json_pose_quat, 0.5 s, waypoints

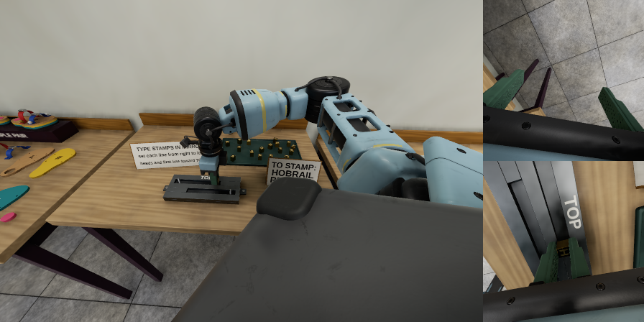R 467 -309 45, 1 1 -100, 55 -84 0, 17. L 419 285 313, 0 0 -100, 0 100 0, 110. Base. Head -52 41. Camera 166 -67 457, 46 -59 -66, -79 -61 0
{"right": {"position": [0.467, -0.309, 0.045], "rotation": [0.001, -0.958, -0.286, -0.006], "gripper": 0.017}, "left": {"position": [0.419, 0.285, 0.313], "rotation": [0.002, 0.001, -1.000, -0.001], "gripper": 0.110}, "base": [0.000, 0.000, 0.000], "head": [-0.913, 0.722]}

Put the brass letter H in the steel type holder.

{"right": {"position": [0.467, -0.309, 0.037], "rotation": [0.000, -0.958, -0.287, -0.006], "gripper": 0.000}, "head": [-0.911, 0.721]}
